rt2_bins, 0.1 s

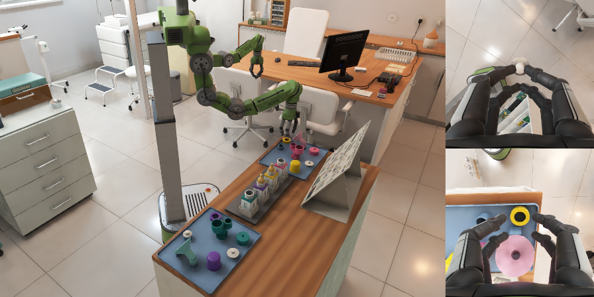R 532 -282 67, 0 -1 -100, 76 65 -1, 41, tips 18 -29 146, 18 29 147, -18 29 146, -18 -29 146. L 589 452 121, 0 0 -100, 97 -26 0, 10, tips 19 13 146, 18 -13 146, -18 -4 146, -18 7 146. Base. Camera -158 -1679 952, 19 82 -55, 97 -23 -1

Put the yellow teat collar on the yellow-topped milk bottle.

0 128 128 128 128 128 128 171 128 128 128 128 128 128 128 128 128 128 128 128 128 128 128 128 128 128 255 128 128 128 128 128 128 128 128 128 128 128 128 128 128 128
